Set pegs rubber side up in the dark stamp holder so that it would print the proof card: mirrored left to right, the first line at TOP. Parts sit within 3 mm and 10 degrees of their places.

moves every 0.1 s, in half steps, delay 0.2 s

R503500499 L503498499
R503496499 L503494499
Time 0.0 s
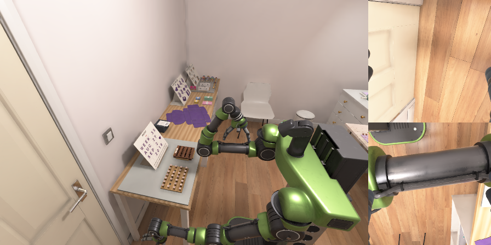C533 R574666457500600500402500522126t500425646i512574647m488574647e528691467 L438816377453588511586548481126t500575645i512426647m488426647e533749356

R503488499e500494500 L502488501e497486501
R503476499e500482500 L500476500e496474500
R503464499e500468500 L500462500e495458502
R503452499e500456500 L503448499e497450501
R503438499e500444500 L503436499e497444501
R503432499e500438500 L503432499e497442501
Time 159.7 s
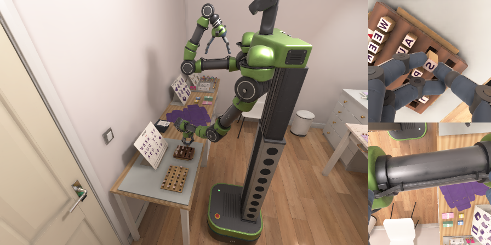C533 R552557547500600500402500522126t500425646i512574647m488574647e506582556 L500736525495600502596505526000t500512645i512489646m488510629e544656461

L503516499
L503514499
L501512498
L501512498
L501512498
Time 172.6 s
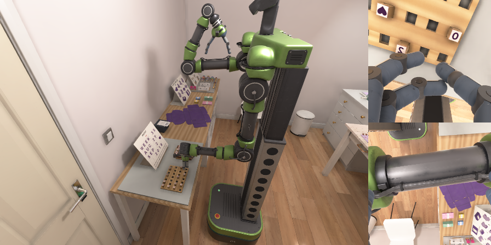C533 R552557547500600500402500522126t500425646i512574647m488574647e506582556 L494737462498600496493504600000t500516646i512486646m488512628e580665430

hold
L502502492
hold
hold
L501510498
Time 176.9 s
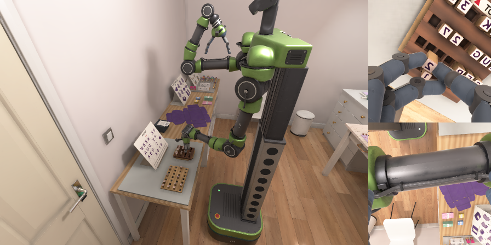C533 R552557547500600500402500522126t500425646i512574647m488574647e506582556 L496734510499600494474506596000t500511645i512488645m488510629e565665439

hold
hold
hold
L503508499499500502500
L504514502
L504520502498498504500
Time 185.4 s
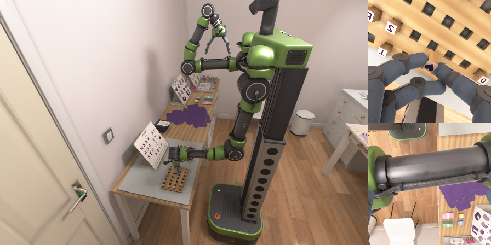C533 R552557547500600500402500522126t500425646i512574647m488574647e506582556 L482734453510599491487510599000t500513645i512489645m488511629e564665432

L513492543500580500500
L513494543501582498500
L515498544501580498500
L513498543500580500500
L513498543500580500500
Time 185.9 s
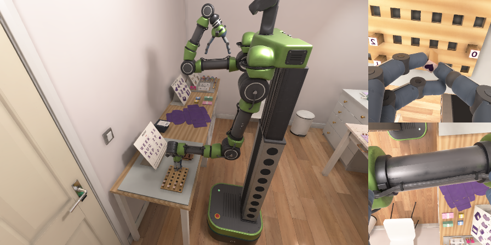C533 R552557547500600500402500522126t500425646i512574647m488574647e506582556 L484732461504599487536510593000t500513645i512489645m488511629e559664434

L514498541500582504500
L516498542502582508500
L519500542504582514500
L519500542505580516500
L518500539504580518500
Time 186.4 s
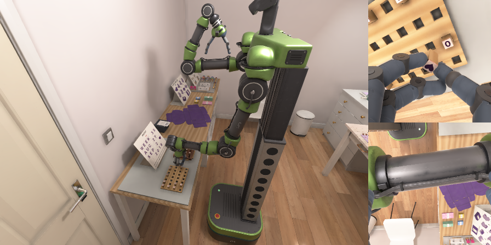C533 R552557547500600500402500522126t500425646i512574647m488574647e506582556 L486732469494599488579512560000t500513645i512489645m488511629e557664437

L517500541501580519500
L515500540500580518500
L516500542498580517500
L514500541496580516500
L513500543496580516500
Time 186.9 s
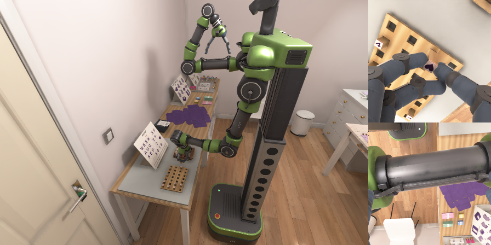C533 R552557547500600500402500522126t500425646i512574647m488574647e506582556 L488732477478597497597523510000t500513645i512489645m488511629e561664438

L512498542493580512500
L511498544492580511500
L511498544489580508500
L510498546486580504500
L509500548484580501500
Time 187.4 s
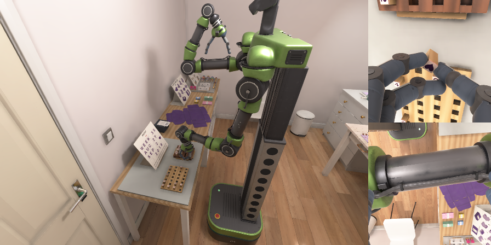C533 R552557547500600500402500522126t500425646i512574647m488574647e506582556 L490732486470595508585531458000t500513645i512489645m488511629e562664439

L508502549481580497500
L507504551480580494500
L505506550481578492500
L504506543483566489500
L504506531486552488500
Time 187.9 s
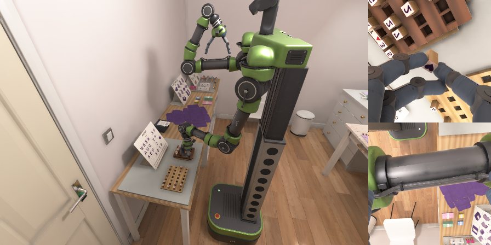C533 R552557547500600500402500522126t500425646i512574647m488574647e506582556 L491733496477596512550523416000t500513645i512489645m488511629e558663446

L503502520490532493500
hold
L501500503498506499500
hold
hold
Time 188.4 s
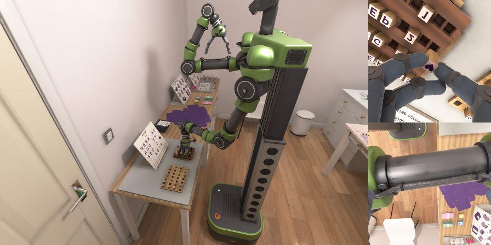C533 R552557547500600500402500522126t500425646i512574647m488574647e506582556 L492734501485598510525514404000t500513645i512489644m488511629e554661451

hold
L501506503490498497500
L500512504480498494500
L500518504480498494500
L502520501
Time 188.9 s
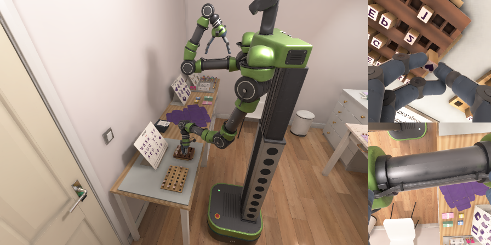C533 R552557547500600500402500522126t500425646i512574647m488574647e506582556 L491735502487599506525510404000t500513645i512489644m488511629e552660453

L501518498
L502514496
L502512496
L502512496
L501512498
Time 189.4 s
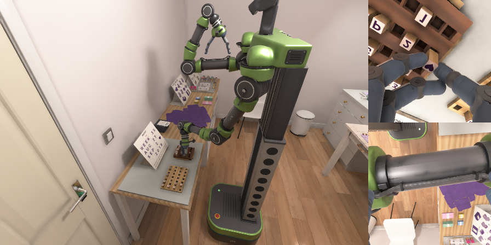C533 R552557547500600500402500522126t500425646i512574647m488574647e506582556 L491738502489599501526504404000t500513645i512489644m488511629e550658457

L501512498
hold
hold
hold
hold
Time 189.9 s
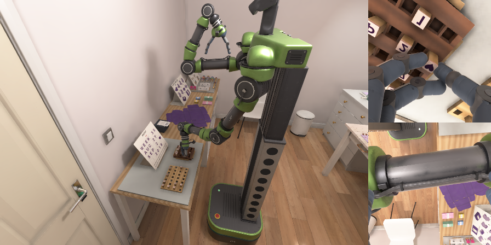C533 R552557547500600500402500522126t500425646i512574647m488574647e506582556 L491740502489599501526504404000t500513645i512489644m488511629e549658458

hold
hold
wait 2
Lt500503500i500497499
Lt500505500
Lt500505500
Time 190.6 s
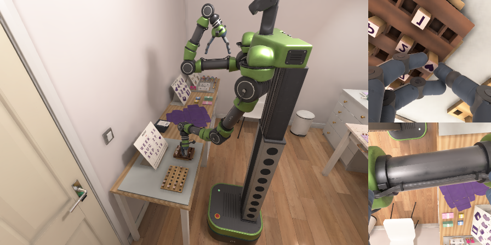C533 R552557547500600500402500522126t500425646i512574647m488574647e506582556 L491740502489599501526504404000t500513645i512489644m488511629e549658458

Lt500501500i500495501
Lt500499500i500498501
Li500501501
hold
Li500502501
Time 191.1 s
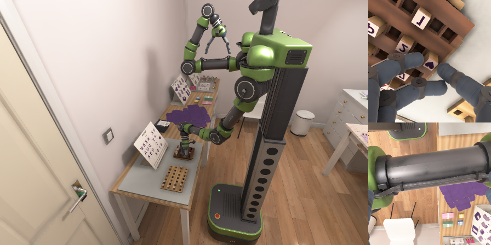C533 R552557547500600500402500522126t500425646i512574647m488574647e506582556 L491740502489599501526504404000t500516645i512486645m488512628e549658458

hold
Li500500501
Li500499501
Lt500499501
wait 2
L501490498
L502482496
L504472497503500504500
L503468495504502505500
L499470486502510501500
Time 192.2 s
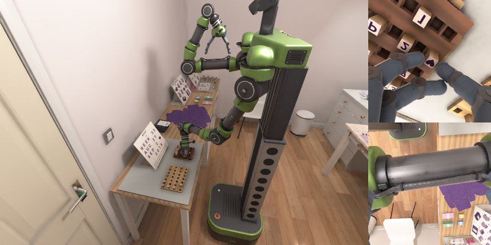C533 R552557547500600500402500522126t500425646i512574647m488574647e506582556 L491738502488599501526504404000t500516646i512485646m488511628e550658457

L493476471499522497500
L486484445497540494500
L480488422498556495500
L475492405498568495500
L474494396498574495500
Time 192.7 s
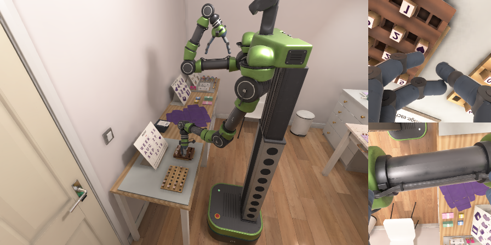C533 R552557547500600500402500522126t500425646i512574647m488574647e506582556 L490734495490599503509504400000t500516646i512485646m488511628e554661451

L474496396498576495500
L474498396497578496500
L476498397497578496500
L476498397496576495500
L476498397496576495500
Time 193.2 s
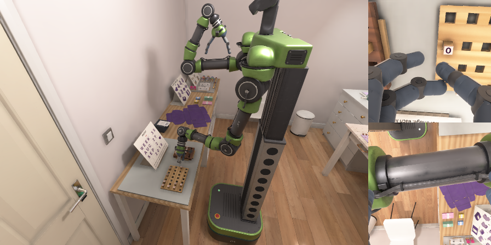C533 R552557547500600500402500522126t500425646i512574647m488574647e506582556 L485733475497600507459505409000t500516646i512485646m488511628e563664438

L476500397495576497500
L476504397495578497500
L477510395496578500500
L477518395494576499500
L477524397496574500500
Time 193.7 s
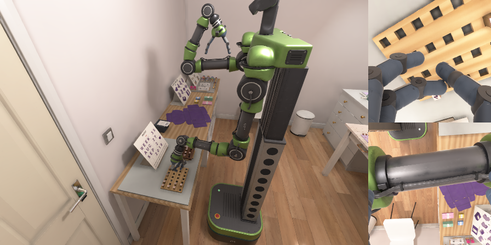C533 R552557547500600500402500522126t500425646i512574647m488574647e506582556 L479734453504600504416506446000t500516646i512485646m488511628e572665432

L482524414496562500500
L487520434495548502500
L492512460496530503500
hold
hold
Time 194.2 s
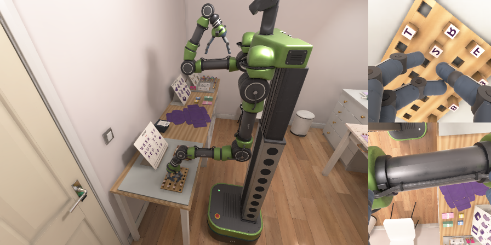C533 R552557547500600500402500522126t500425646i512574647m488574647e506582556 L476738439505600499403505478000t500516646i512485646m488511628e575665431

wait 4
L502500501
hold
L504500502
hold
hold
hold
L502510501
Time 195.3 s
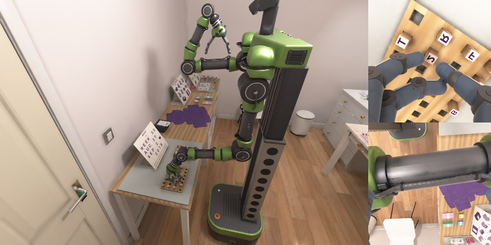C533 R552557547500600500402500522126t500425646i512574647m488574647e506582556 L476739439505600499402504480000t500516646i512485646m488511628e575665431

L500520500
L500526500
L501524498
L503516499
hold
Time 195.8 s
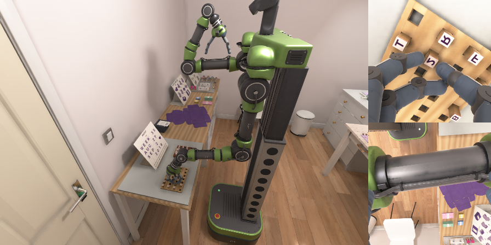C533 R552557547500600500402500522126t500425646i512574647m488574647e506582556 L476742439505600499402505480000t500516646i512485646m488511628e574665431

hold
hold
hold
Lt500491497i500507497
hold
Lt500491497i500507497
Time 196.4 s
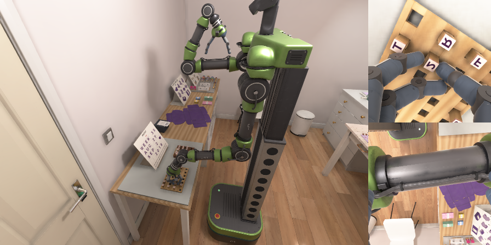C533 R552557547500600500402500522126t500425646i512574647m488574647e506582556 L476743439505600499402504480000t500514646i512487646m488511628e574665431

Lt500491496i500507497
Lt500491496
hold
hold
hold
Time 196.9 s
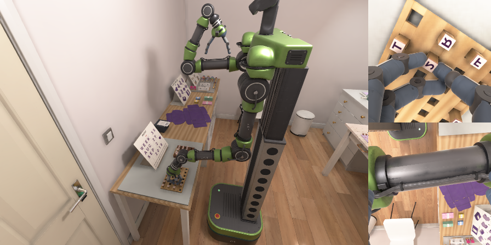C533 R552557547500600500402500522126t500425646i512574647m488574647e506582556 L476744439505600499402504480000t500512645i512488645m488510629e574665431

hold
L500492500
L500484500
L500472500
L503462499
L503456499
L504456502
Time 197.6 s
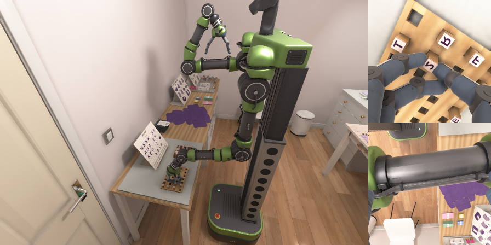C533 R552557547500600500402500522126t500425646i512574647m488574647e506582556 L476741439505600499402504480000t500512645i512488645m488510629e575665431

L509462518
L517470541
L531476578500498500500
L543482611
L551486634500496500500
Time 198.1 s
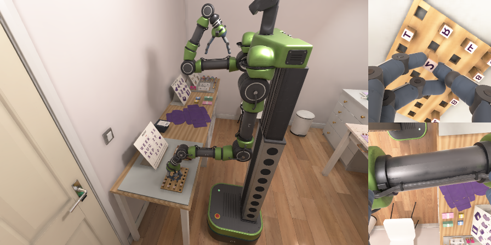C533 R552557547500600500402500522126t500425646i512574647m488574647e506582556 L477734442505600499402504480000t500512645i512488645m488510629e577665430

L555492644
L557496645501496498500
L557498648501496498500
L557498648
L557500648503496499500
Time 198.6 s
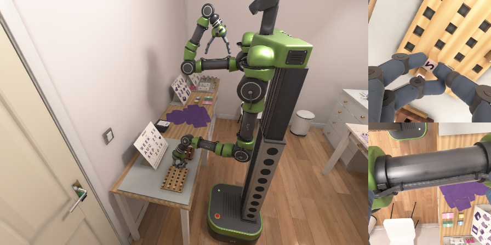C533 R552557547500600500402500522126t500425646i512574647m488574647e506582556 L487732468505600498403504478000t500512645i512488645m488510629e575665430

L557500648
L558504646503496499500
L558506646500496500500
L556508643500496500500
L549508621
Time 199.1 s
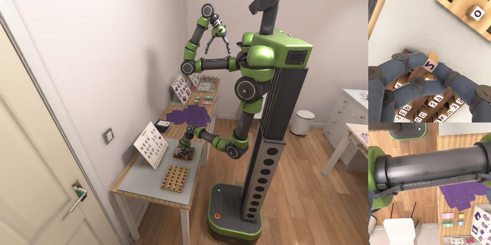C533 R552557547500600500402500522126t500425646i512574647m488574647e506582556 L497732497505600499403504476000t500512645i512488645m488510629e567665439

L537506592
L523502555
hold
hold
L503500499
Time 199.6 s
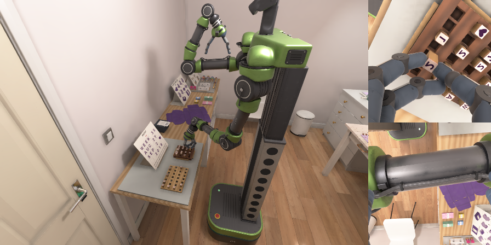C533 R552557547500600500402500522126t500425646i512574647m488574647e506582556 L504734518504600498403504474000t500512645i512488645m488510629e563663450

hold
hold
hold
hold
hold
hold
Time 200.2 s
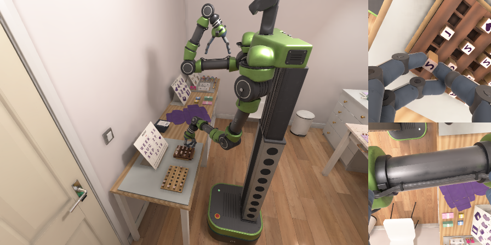C533 R552557547500600500402500522126t500425646i512574647m488574647e506582556 L505734518505600499403504474000t500512645i512488645m488510629e562663450

hold
L499506497499500497500
L499514497497502494500
L498520499
L500522500
L503520499
L503518499
L503514499
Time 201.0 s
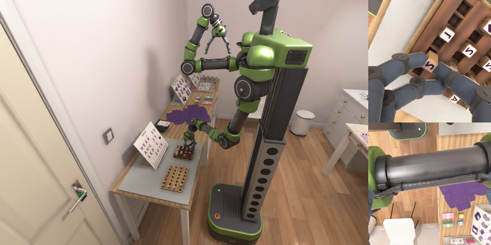C533 R552557547500600500402500522126t500425646i512574647m488574647e506582556 L504737518508600497403507475000t500512645i512488645m488510629e561662452

L501510498
L502510496
L502508496
L501506498
hold
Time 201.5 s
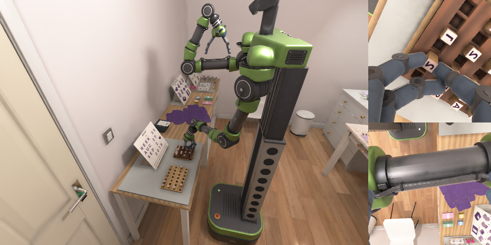C533 R552557547500600500402500522126t500425646i512574647m488574647e506582556 L505740518508600497403507475000t500512645i512488645m488510629e561662452

hold
hold
Lt500502500i500496500
Lt500504500i500497499
Lt500504500i500497499
